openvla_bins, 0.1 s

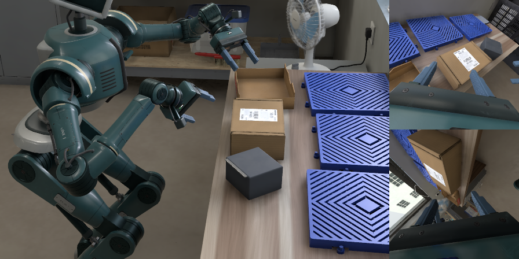R 17 -61 1724, 61 19 77, -65 68 34, 80. L 160 -213 1879, 53 80 -27, -77 32 -55, 80. Base. Camera 948, -2 -87 -50

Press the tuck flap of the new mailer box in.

done
